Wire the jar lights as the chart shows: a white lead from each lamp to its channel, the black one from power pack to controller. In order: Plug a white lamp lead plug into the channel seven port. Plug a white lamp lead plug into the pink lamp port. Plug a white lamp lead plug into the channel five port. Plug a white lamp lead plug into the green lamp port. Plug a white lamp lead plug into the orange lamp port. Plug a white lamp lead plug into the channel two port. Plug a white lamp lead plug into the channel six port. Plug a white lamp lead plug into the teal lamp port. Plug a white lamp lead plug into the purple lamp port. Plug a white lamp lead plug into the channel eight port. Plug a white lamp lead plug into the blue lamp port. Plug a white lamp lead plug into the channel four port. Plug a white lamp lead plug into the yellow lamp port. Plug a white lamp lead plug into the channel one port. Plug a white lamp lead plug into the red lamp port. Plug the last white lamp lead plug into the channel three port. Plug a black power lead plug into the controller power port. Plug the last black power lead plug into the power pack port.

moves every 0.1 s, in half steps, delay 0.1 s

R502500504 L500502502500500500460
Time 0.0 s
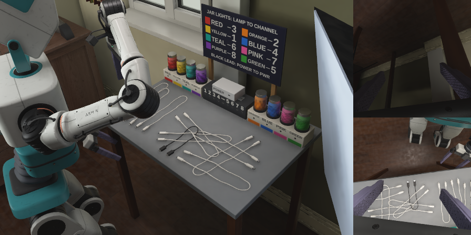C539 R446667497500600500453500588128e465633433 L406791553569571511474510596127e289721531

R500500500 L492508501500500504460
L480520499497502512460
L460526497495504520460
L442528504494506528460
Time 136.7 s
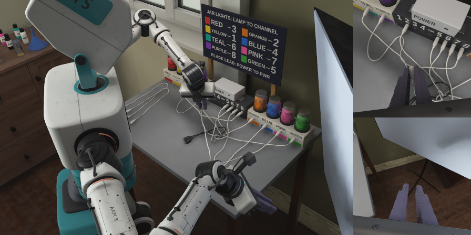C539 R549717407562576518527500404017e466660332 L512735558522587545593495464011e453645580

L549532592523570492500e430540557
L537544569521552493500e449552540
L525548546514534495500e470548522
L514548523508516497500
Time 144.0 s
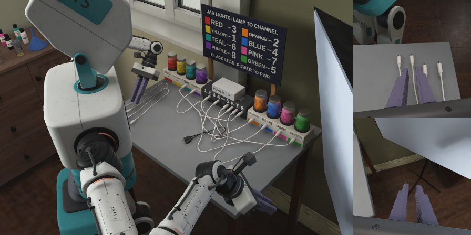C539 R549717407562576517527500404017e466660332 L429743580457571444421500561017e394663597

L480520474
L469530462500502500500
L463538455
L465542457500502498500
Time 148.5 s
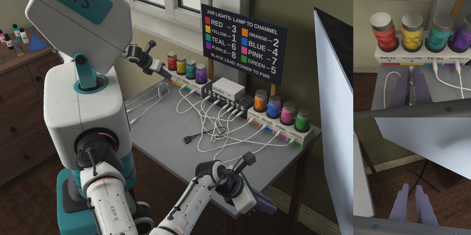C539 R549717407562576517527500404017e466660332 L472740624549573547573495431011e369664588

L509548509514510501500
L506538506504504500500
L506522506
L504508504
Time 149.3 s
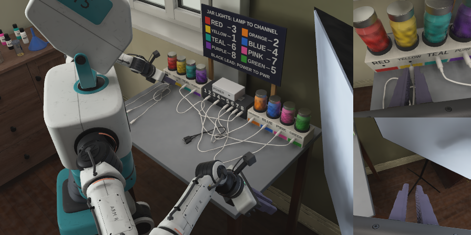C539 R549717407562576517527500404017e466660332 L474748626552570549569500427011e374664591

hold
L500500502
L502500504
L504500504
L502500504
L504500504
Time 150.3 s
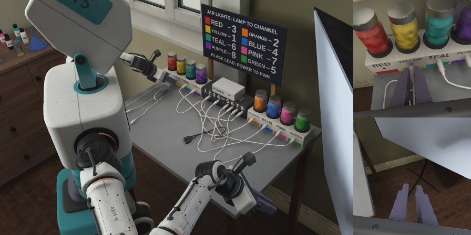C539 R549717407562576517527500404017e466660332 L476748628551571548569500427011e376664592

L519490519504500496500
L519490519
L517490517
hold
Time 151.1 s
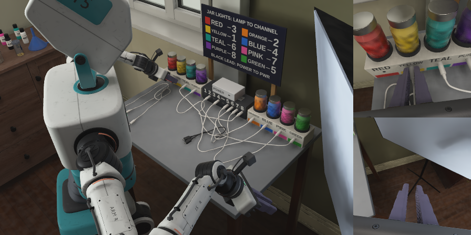C539 R549717407562576517527500404017e466660332 L477748629551571548568500427011e377663592

L498502496
L498502496500500500500
hold
hold
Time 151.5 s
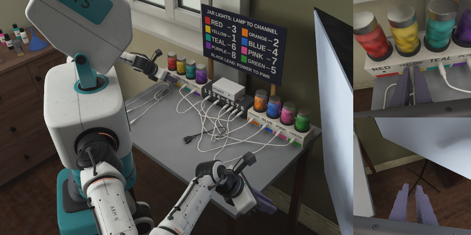C539 R549717407562576517527500404017e466660332 L477748629552570549569500427011e377663592

L498502496498500502510
L498502496498500502506
hold
hold
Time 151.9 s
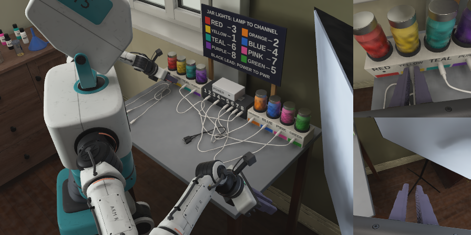C539 R549717407562576517527500404017e466660332 L477748629551571549569500427011e377663592

hold
hold
L498498498
L492492493
L485480487
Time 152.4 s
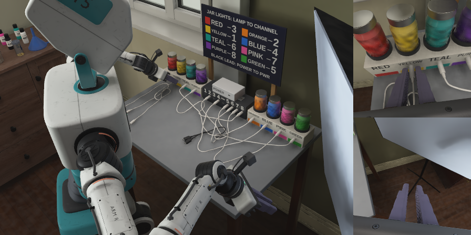C539 R549717407562576517527500404017e466660332 L477748629551571548568500427017e377663592

L475466480
L472466474494494498500
L474476476484486497500
L478486476468472496500
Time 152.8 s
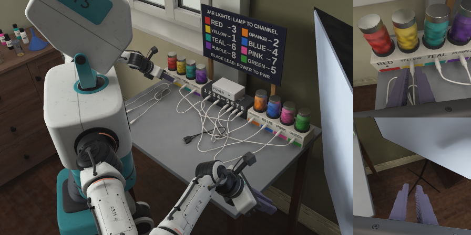C539 R549717407562576517527500404017e466660332 L472742624551572548570498428017e369663589

L476494472450456492500
L470498468440442494500
L467500463438432497500
L467502459438428501500e510508505
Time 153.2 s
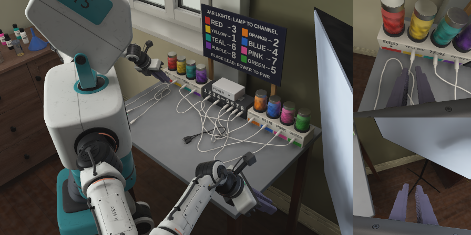C539 R549717407562576517527500404017e466660332 L465740617539586534590472466017e367662587

L467502457441424506500e514512507
L465502457445420512500
L463504455449418516500
L465504455454418523500
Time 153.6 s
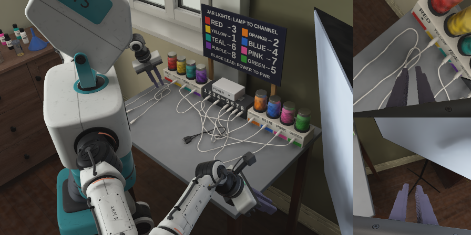C539 R549717407562576517527500404017e466660332 L458741609524596514593473527017e369664588

L465502453460416527500
L465502453464416531500
L465502451467416538500
L467502451473416542500
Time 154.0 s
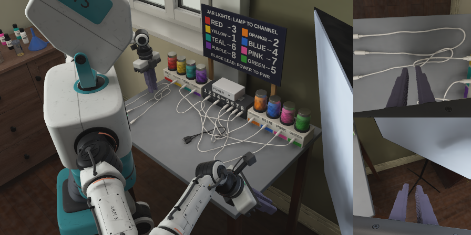C539 R549717407562576517527500404017e466660332 L451741598503600491558506581017e375662591

L469504452479418547500
L471504452482420551500
L471502454486422557500
L471502454491424562500
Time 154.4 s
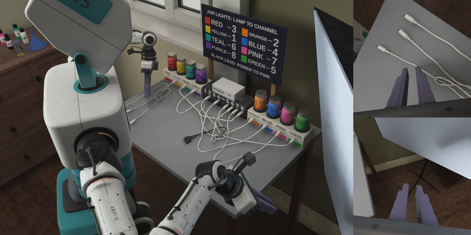C539 R549717407562576517527500404017e466660332 L444742587483593468493531595017e384661595

L473504454495428564500
L477504458499438562500
L483504465502450554500
L488504475503464540500
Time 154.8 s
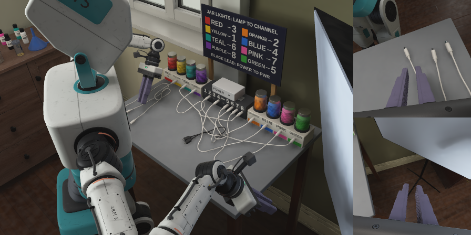C539 R549717407562576517527500404017e466660332 L438742577464578449433516573017e394662597

L493502487502480522500
L496500496501492510500
hold
hold
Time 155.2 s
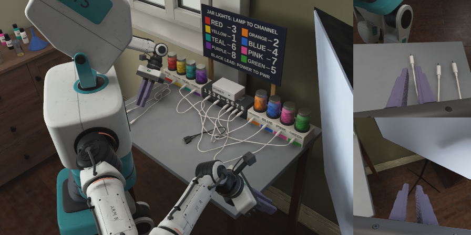C539 R549717407562576517527500404017e466660332 L436743574458571443420500559017e398663597

L498504496500500500509
L493508487
L480520474
L469530462
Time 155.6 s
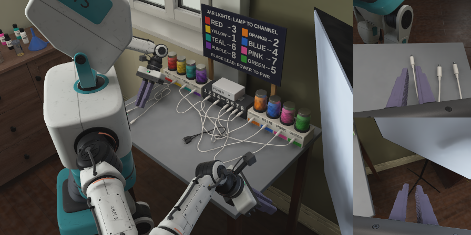C539 R549717407562576517527500404017e466660332 L436744572458571443420500559017e398664597

L467538455498498498500
L469540458
L476536470500498500500
L487526485
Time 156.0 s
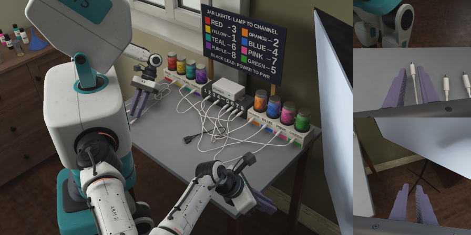C539 R549717407562576517527500404017e466660332 L428753563459571442419500559026e393664597

L494516494
hold
L502502500
hold
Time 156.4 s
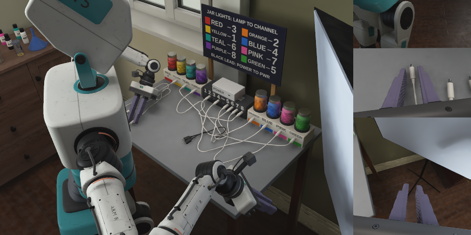C539 R549717407562576517527500404017e466660332 L427755561458570442419500558026e394664597

hold
L500502502500500500474
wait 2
L502502500
hold
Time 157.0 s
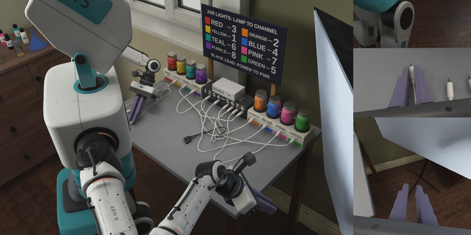C539 R549717407562576517527500404017e466660332 L427755561458570442419500558011e394664597

hold
L502498498
L502490498
L500474500
L500454500500500498500
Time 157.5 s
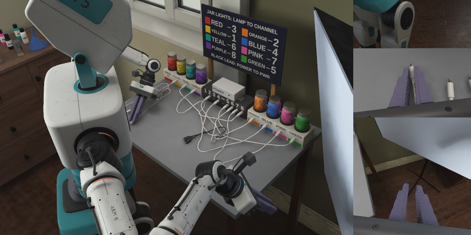C539 R549717407562576517527500404017e466660332 L427754561459571443419500558011e393664597

L504448502498504494500
L510454505497510486500
L523462510496524474500
L539466515497540458500
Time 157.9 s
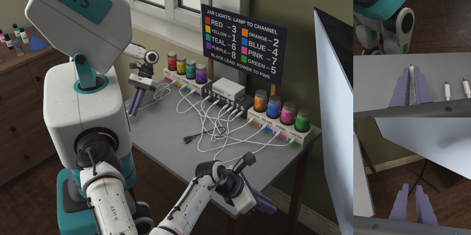C539 R549717407562576517527500404017e466660332 L429744562462574444423507563011e387662595

L553466520500554444500
L558466524503562438500
L562466525506568440500
L566470527510574443500
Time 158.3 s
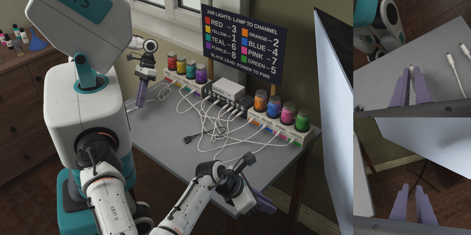C539 R549717407562576517527500404017e466660332 L441736567476588459465531588011e384661595

L568474527514576447500
L568478527518578451500
L570482527523580456500
L570486527527580460500
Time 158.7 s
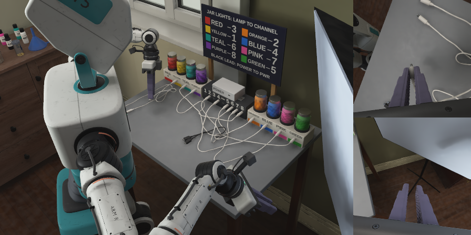C539 R549717407562576517527500404017e466660332 L454731573492597478524524594011e385660595

L570492527531582464500
L572498527536582469500
L572502525540580473500
L572506523544580479500
